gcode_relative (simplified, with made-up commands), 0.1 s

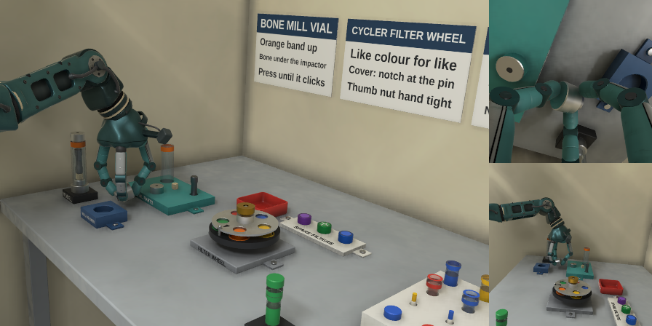R 535 -25 882, -1 0 -100, -90 44 0, 27, tips 0 -22 151, 17 10 151, -20 12 151. Camera -219 -657 1230, 86 43 -28, 46 -89 5

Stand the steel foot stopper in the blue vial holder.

G91 G1 X-0.7 Y-0.9 Z8.8 A0.2 B0.0 C-0.7 S12.2
